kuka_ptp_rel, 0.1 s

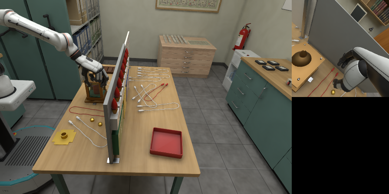R joints 12 19 89 3 43 -39, 735 -88 208, 0 -5 -100, 99 12 -1, 56, tips 22 28 177, 33 105 178, 9 106 178, -14 57 94, -30 55 85. Torso joints 471. Base. Camera 993 -990 753, 5 82 -57, 100 -2 6

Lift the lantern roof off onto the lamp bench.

PTP_REL {A1 -1.64, A2 -1.44, A3 0.10, A4 -2.36, A5 1.29, A6 3.48}
GRIP(46.6)
